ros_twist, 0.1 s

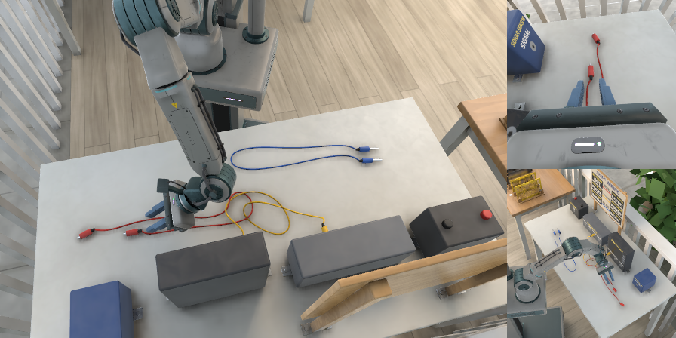R 611 33 49, 32 -71 -63, -91 -42 0, 28. Base. Camera 872 325 875, -48 -8 -87, -21 98 2

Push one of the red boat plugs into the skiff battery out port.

twist: {linear: {x: 0.049, y: -0.095, z: -0.053}, angular: {x: 0.00, y: 0.00, z: 0.00}}
gripper: {position: 0.028}
cmd_vel: {linear: {x: 0.000, y: 0.000}, angular: {z: 0.00}}
